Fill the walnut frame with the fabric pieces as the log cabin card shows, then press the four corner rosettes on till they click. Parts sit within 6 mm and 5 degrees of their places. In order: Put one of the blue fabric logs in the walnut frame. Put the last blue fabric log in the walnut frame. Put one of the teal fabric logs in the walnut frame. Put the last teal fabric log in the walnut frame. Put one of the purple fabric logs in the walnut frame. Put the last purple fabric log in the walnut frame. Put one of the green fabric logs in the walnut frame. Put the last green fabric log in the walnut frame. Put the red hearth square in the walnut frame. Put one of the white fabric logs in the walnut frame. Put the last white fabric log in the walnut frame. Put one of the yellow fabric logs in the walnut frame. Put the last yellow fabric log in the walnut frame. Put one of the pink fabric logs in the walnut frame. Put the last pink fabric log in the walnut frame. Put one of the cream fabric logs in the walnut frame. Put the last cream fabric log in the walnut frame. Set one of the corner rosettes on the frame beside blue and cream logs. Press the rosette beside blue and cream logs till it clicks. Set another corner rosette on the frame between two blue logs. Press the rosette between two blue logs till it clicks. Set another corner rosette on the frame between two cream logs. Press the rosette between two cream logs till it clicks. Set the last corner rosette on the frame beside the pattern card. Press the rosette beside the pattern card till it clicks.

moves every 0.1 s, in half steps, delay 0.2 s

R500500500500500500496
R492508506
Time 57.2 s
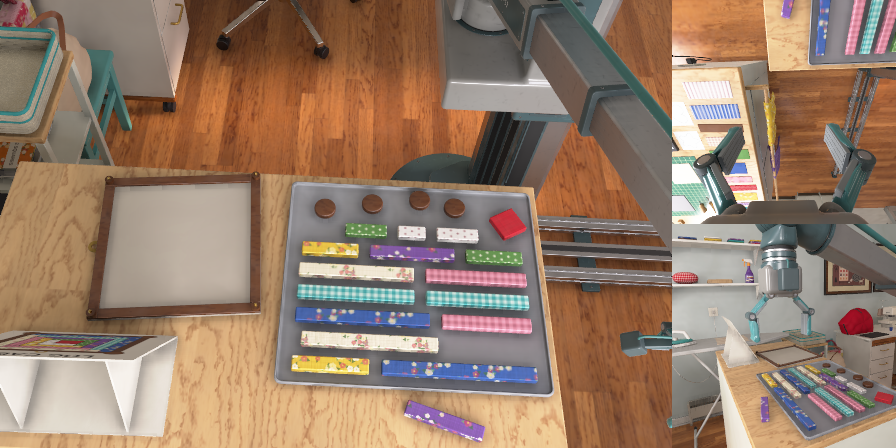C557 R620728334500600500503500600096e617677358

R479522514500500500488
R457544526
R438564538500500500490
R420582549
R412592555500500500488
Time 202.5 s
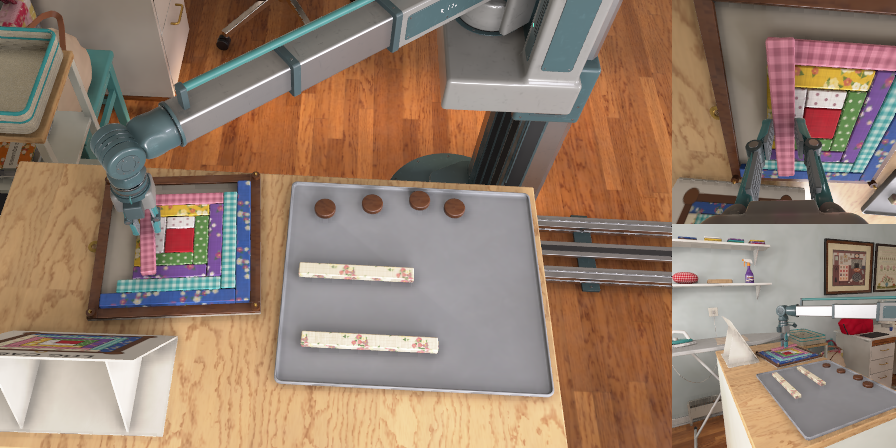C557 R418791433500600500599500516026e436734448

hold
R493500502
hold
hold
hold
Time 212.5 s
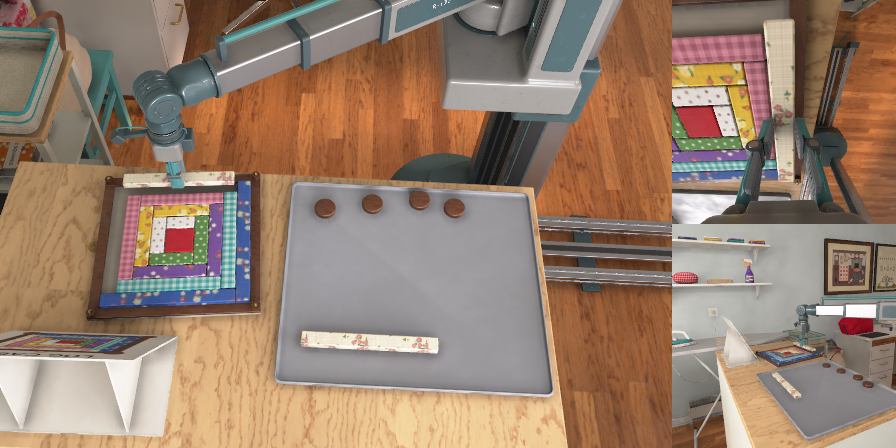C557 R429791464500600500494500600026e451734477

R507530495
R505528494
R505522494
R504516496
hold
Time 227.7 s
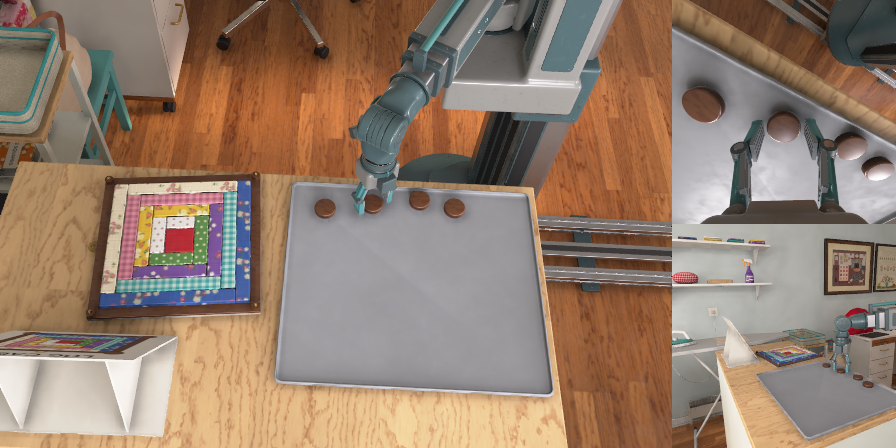C557 R529800456500600500588500547051e542741478

R500500500
hold
hold
hold
hold
R500498500500500500490
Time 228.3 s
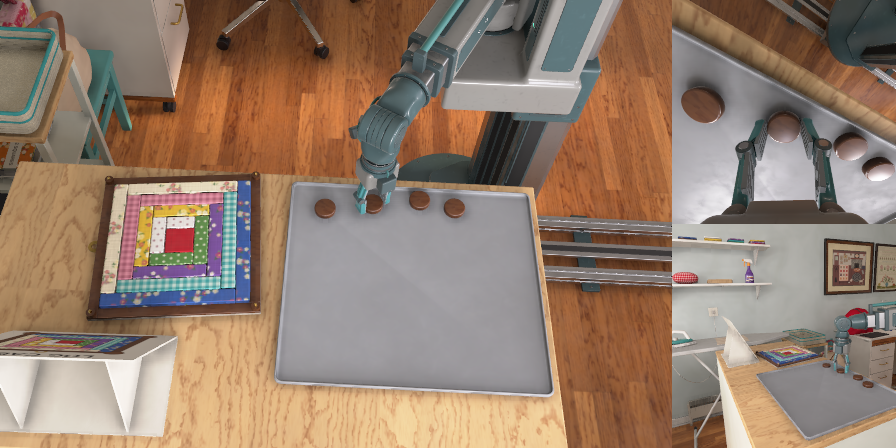C557 R529800456500600500588500547043e542741478

R500480500
R496458502500498500500
R479434505500488500500
R457424512500478500500
R431438516500466500500
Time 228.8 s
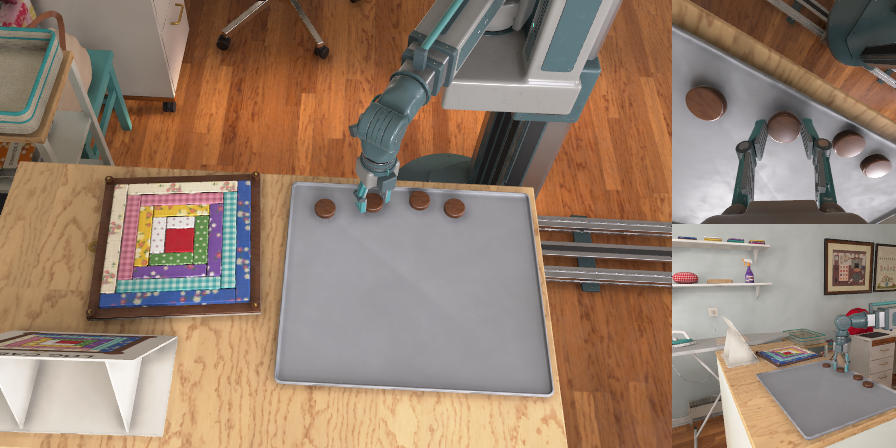C557 R529798456500600500588500547043e542739478

R413464521500458500500
R402488525500452500500
R398500526500450500500
R398506526500450500500
R398508526501450501500
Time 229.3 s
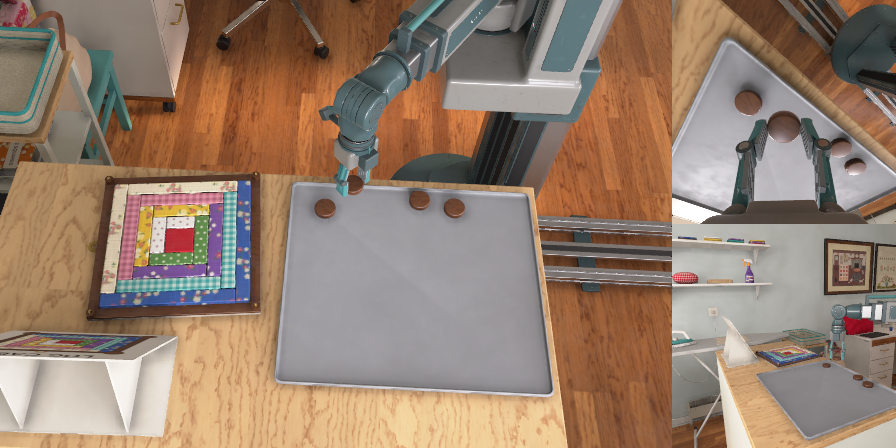C557 R516787460500600500576500565043e531731480

R399508525501450501500
R399508525501450501500
R398508526500450500500
R398508526500450500500
R398510526500450500500
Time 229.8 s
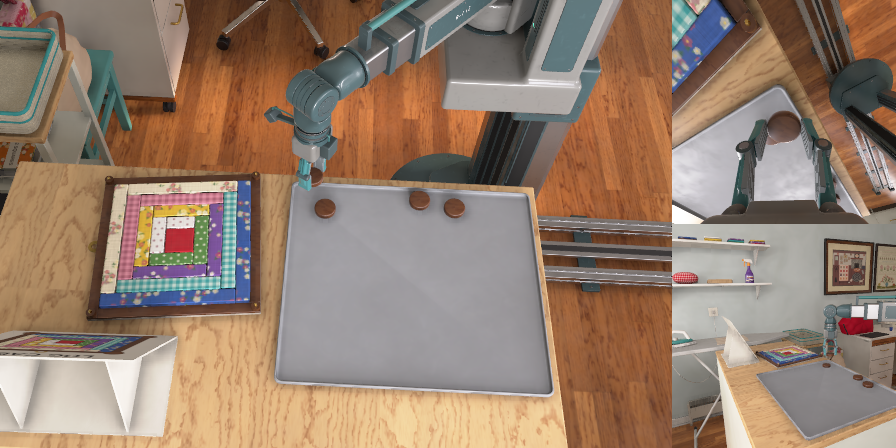C557 R497789464500600500552500586043e513732482

R401510526501452501500
R409508523501456501500
R422506521500462503500
R444504514499472501500
R465504509500482500500
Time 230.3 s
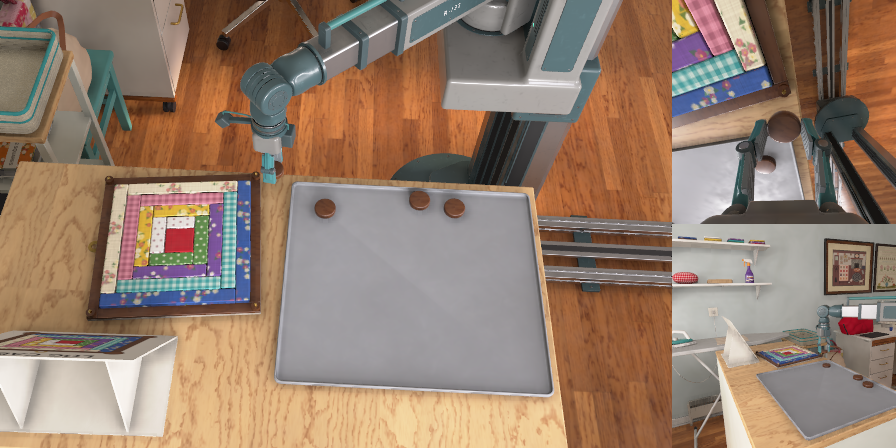C557 R475791470500600500517500599043e495734485

R482502505500490500500
hold
hold
hold
hold
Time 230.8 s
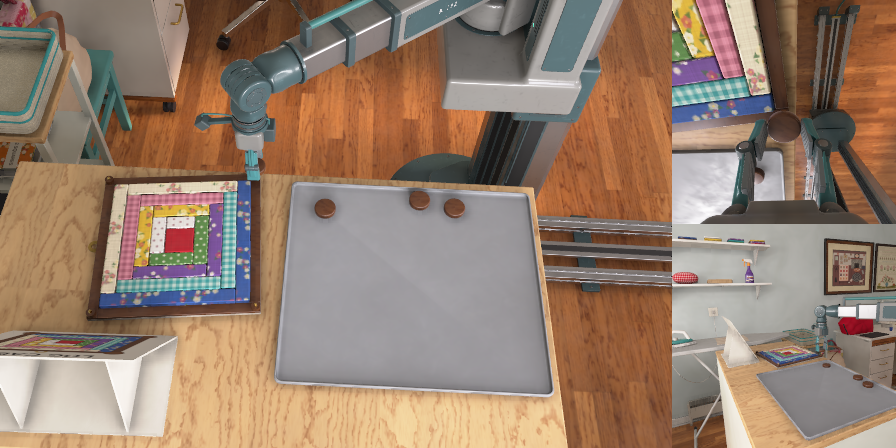C557 R468791472500600500503500600043e488734487

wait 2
R501510499
R501520499
R501524499
R500520500
R500516500
R500512500
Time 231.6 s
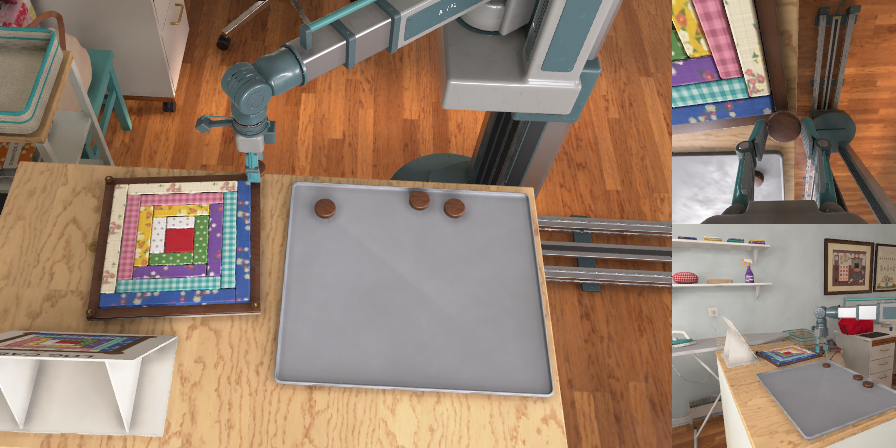C557 R468794472500600500503500600043e488736487

R500510500
hold
R500502500
hold
hold
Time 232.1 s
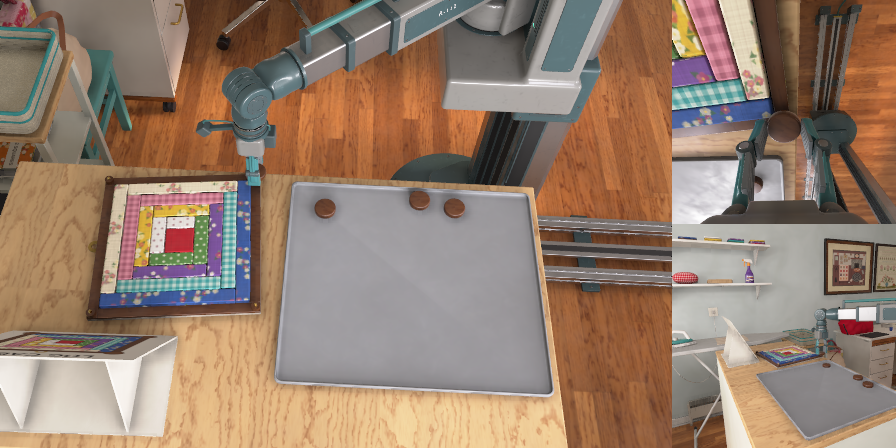C557 R468796472500600500503500600043e488738487

R500500500500500500513
hold
hold
hold
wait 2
R500492500
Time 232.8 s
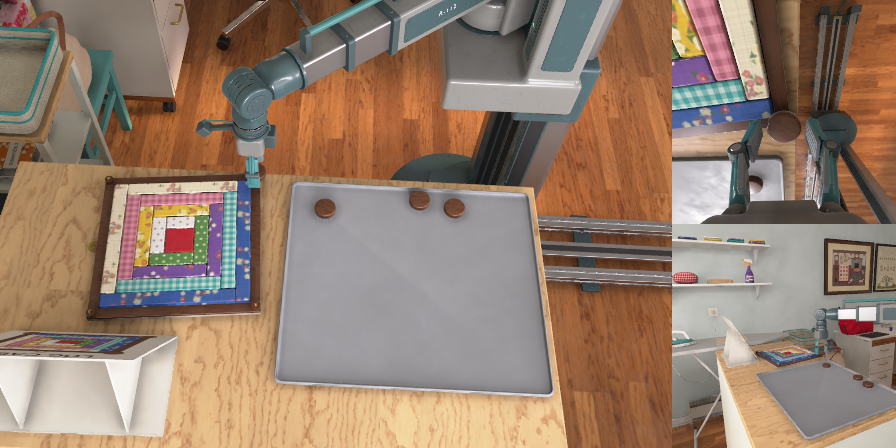C557 R468796472500600500503500600056e488738487

R500476500
R500470500
R500476500
hold
hold
hold
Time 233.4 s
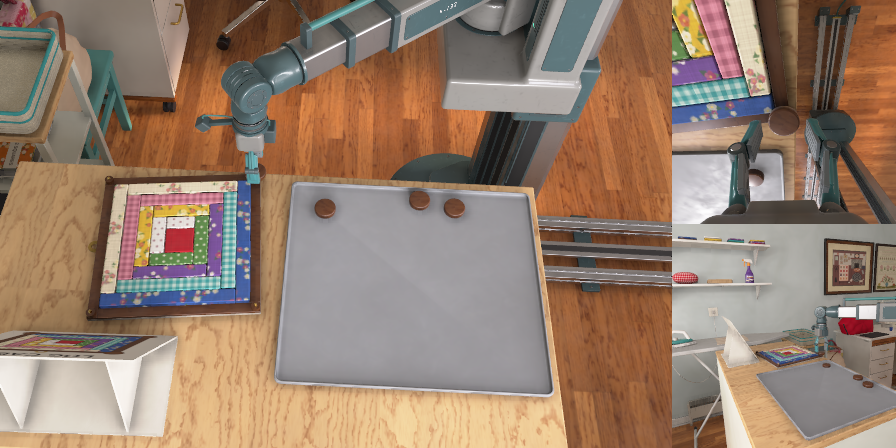C557 R468792472500600500503500600056e488735487

R500500500500500500460
R500500500500500500460
R500500500500500500460
R500500500500500500460
R500500500500500500460
R500500500500500500468
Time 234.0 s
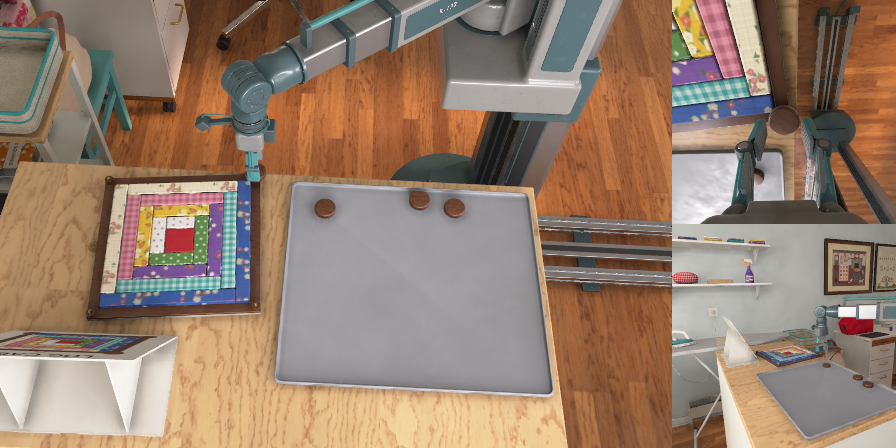C557 R468792472500600500503500600038e488735487

hold
hold
R500504500
R500512500
R500518500
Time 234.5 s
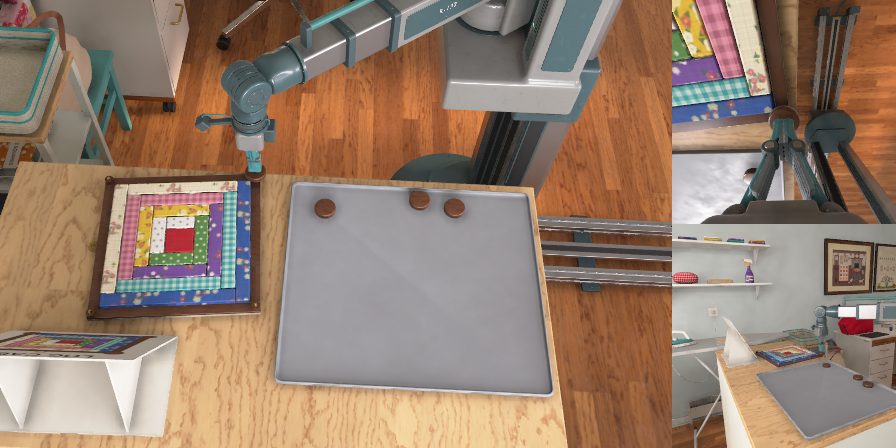C557 R468792472500600500503500600000e488735487

R500520500
R500520500
R500520500
R500522500
R500522500
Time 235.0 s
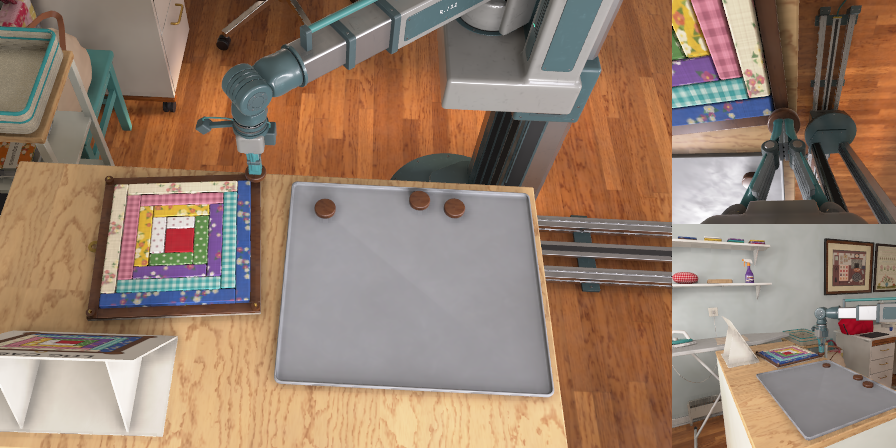C557 R468794472500600500503500600000e488737487

R500514500
R500504500
R500494500
R500486500
R500482500
hold
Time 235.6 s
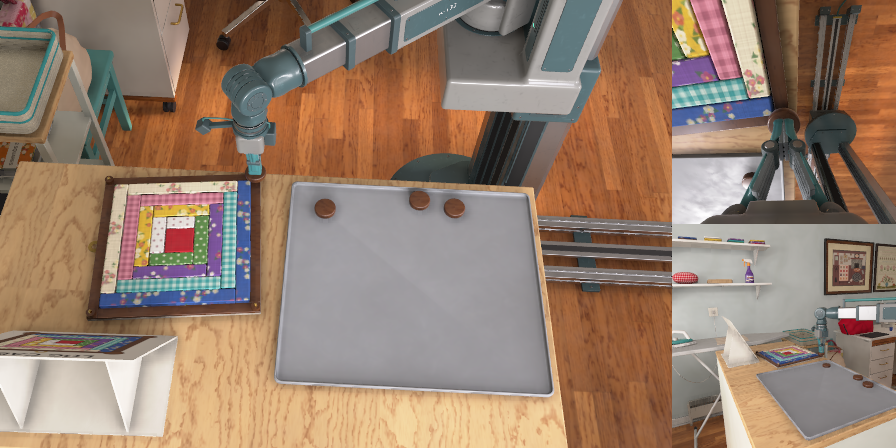C557 R468794472500600500503500600000e488737487

hold
hold
R500498500500500500540
R500500500500500500540
R500500500500500500540
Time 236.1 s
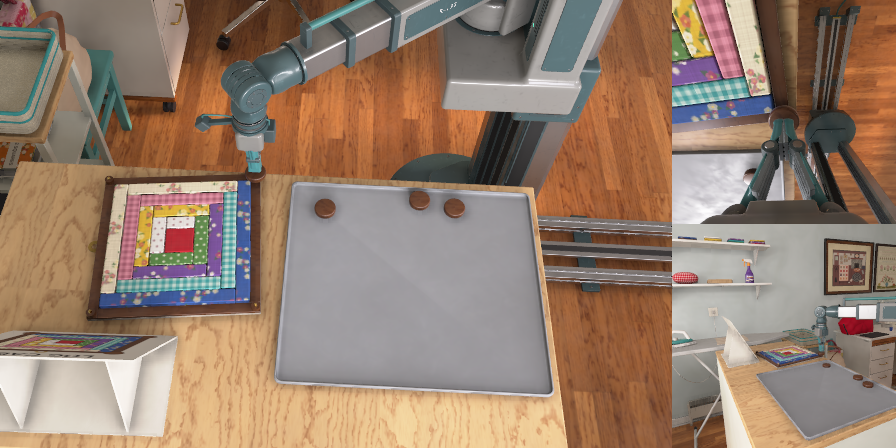C557 R468792472500600500503500600000e488735487

R500500500500500500540
R500500500500500500540
R500500500500500500528
hold
hold
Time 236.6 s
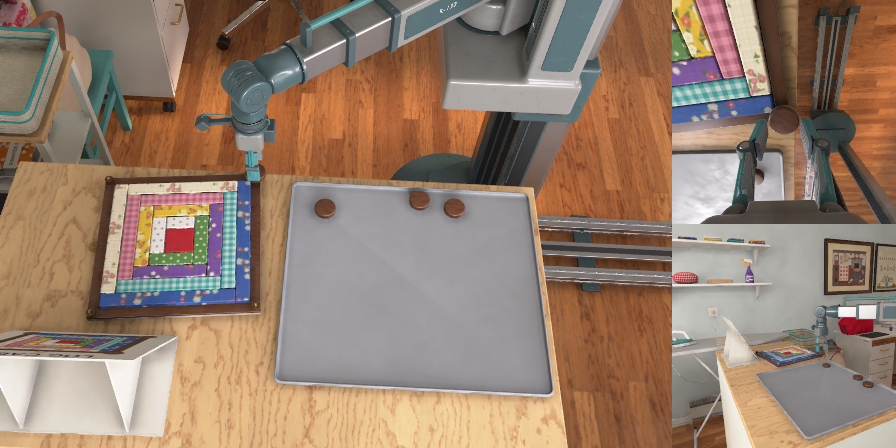C557 R468792472500600500503500600049e488735487

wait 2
R500504500
R500512500
R500522500
R500526500
R500524500
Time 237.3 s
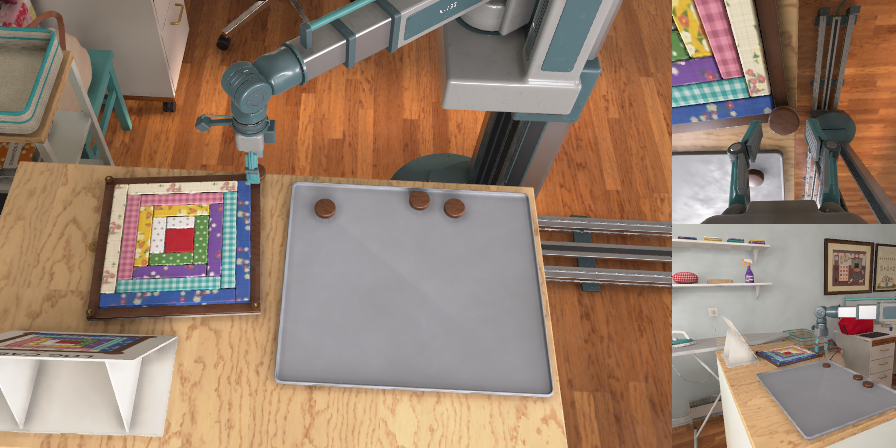C557 R468793472500600500503500600056e488735487

hold
hold
hold
R500500500500500500480
hold
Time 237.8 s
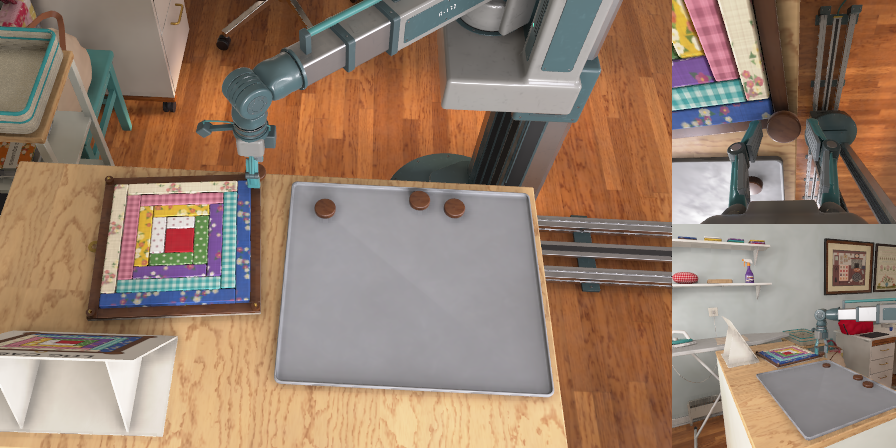C557 R468796472500600500503500600056e488738487

hold
hold
hold
hold
R500500500500500500492
R500498500
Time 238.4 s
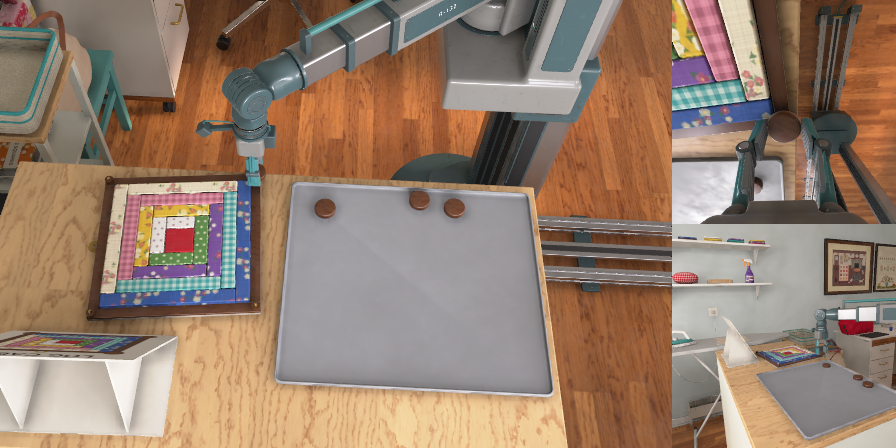C557 R468796472500600500503500600043e488738487

R500496500
hold
hold
hold
hold
R500498500500500500510
R500500500500500500509
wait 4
R501496501
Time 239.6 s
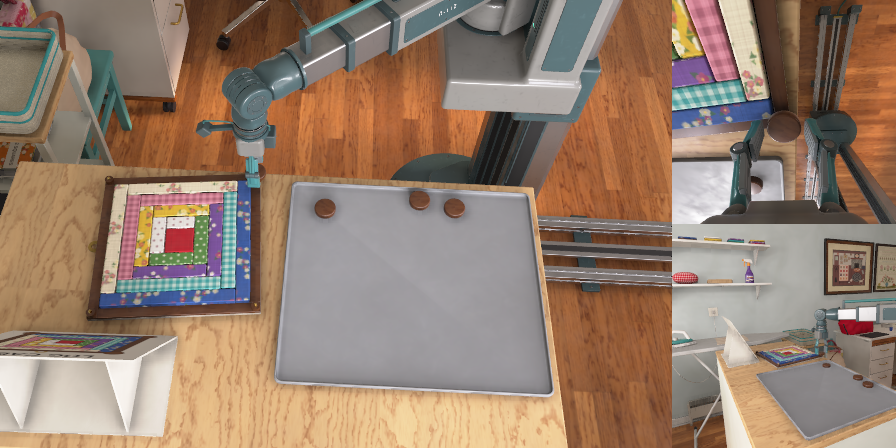C557 R468796472500600500503500600052e488738487

R506480500500498500500
R515462498501494499500
R551456492500482497500
R590464484501468496500
R622480481500456494500
R639494478501450496500
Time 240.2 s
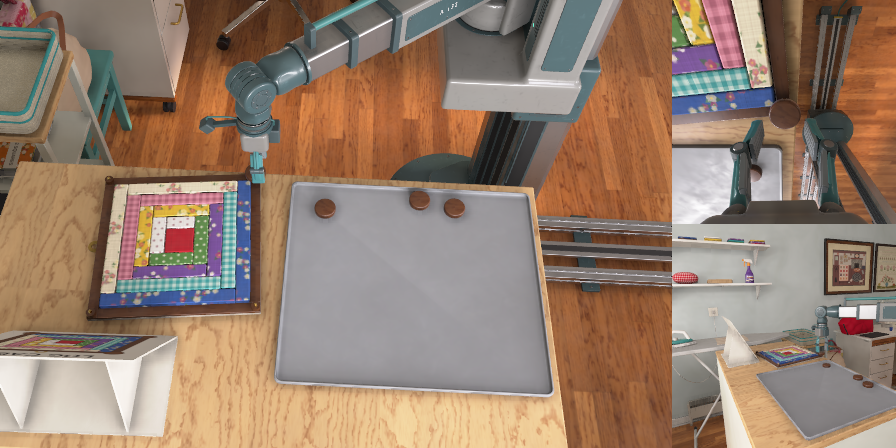C557 R472791471501600500498500600052e490735486

R643502479501448493500
R645506477503448494500
R645508477501448493500
R645508477503448494500
R643508479504448493500
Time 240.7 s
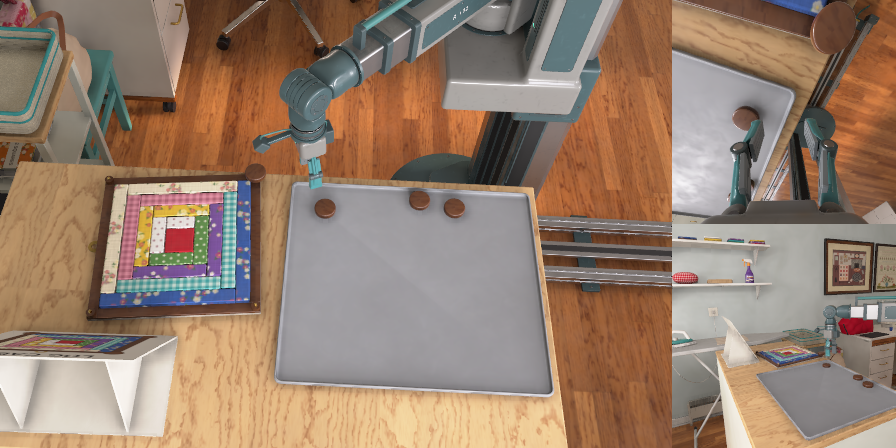C557 R499790467504600502464500593052e512733484

R643506479504448493500
R643506479504448493500
R645506477504448493500
R645506477505448494500
R643508476505448494500
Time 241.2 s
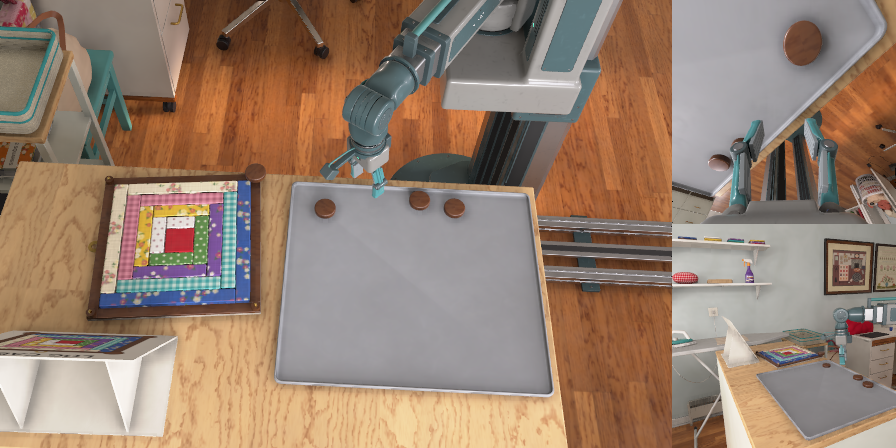C557 R528791462506600506433499574052e536734480

R642508478504448496500
R642506478504448496500
R632506479504452496500
R617504482504458496500
R584504487503470497500
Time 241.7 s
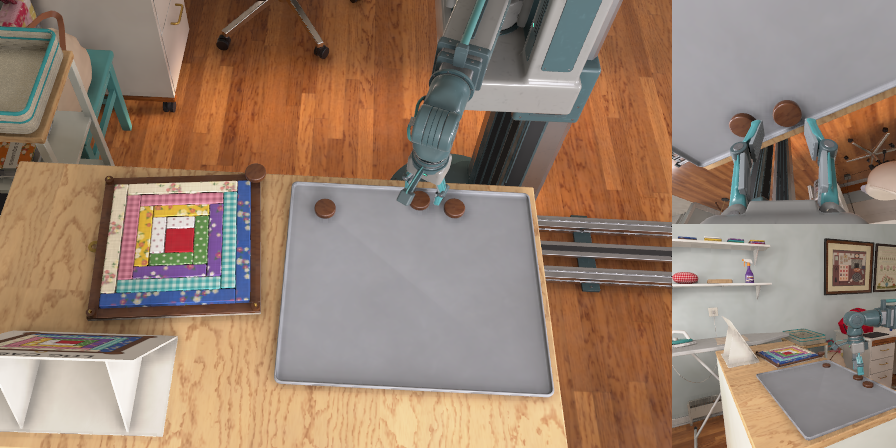C557 R557793458505599512411499546052e560736475

R553502492503480497500
R527502494
hold
hold
hold
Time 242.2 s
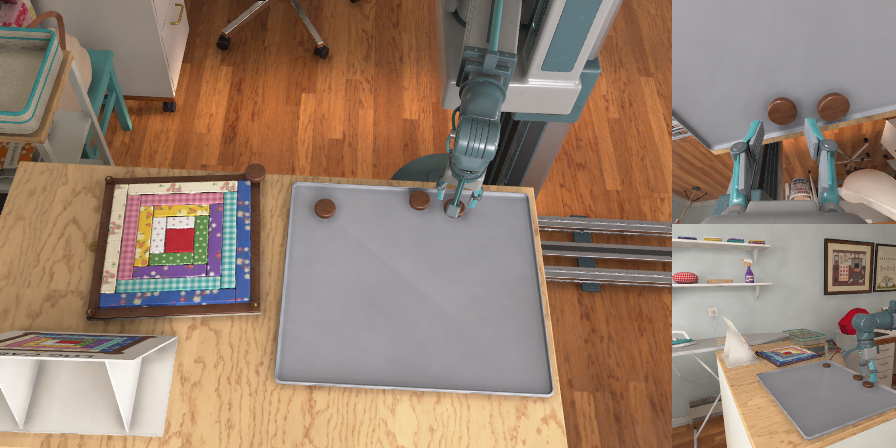C557 R571793455504599515404499529052e574736471

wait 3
R500518500
R500536500
R500542500
R500534500
hold
